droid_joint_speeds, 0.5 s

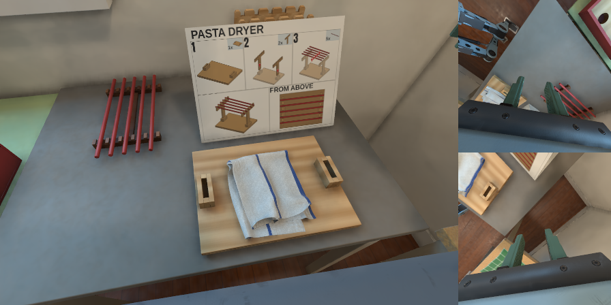R joints 136 57 -87 66 -88 112 -50, 546 -498 315, -1 1 -100, 86 -51 -1, 40. L joints 117 76 -62 116 112 -106 -12, 396 356 283, -1 -21 -98, 85 52 -11, 40. Torso joints 392. Base. Head -8 53. Camera 191 -10 508, 60 -8 -80, -14 -99 0

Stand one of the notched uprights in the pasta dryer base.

[0.00, 0.00, 0.00, 0.01, 0.00, 0.00, 0.01, 0.64, 0.00, 0.01, 0.00, 0.00, 0.00, 0.00, 0.00, 0.64, 0.000, 0.120, -0.138, 0.546, 0.00, 0.00]
